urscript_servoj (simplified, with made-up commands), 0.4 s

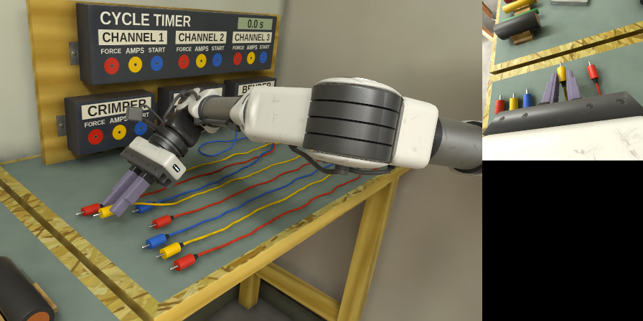R joints -49 102 104 95 125 95 -113, 847 189 41, 31 71 -64, 91 -41 -1, 15. Torso joints 628. Base. Camera 474 673 378, 29 -88 -38, -93 -35 9
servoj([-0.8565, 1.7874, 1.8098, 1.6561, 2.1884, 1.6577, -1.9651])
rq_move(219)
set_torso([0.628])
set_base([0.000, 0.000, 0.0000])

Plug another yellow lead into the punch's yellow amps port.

servoj([-0.8762, 1.8753, 1.7038, 1.7936, 2.1559, 1.5813, -1.8177])
rq_move(255)
set_base([0.000, 0.000, -0.0003])
